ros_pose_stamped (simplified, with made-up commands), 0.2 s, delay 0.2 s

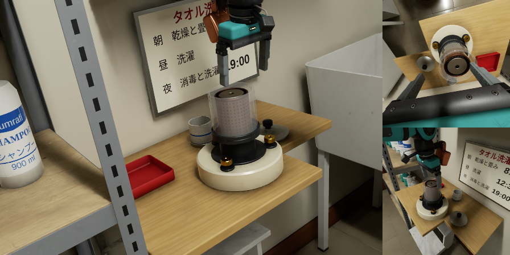R 684 36 248, 16 -2 -99, 7 100 -1, 110. Camera 59 667 518, 74 -54 -40, -64 -75 -16
pose: {position: {x: 0.6835, y: 0.0364, z: 0.2476}, orientation: {x: 0.034, y: 0.996, z: -0.006, w: 0.080}}
gripper: {position: 0.1100}

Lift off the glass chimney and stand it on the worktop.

pose: {position: {x: 0.7034, y: 0.0663, z: 0.2372}, orientation: {x: 0.034, y: 0.996, z: -0.002, w: 0.080}}
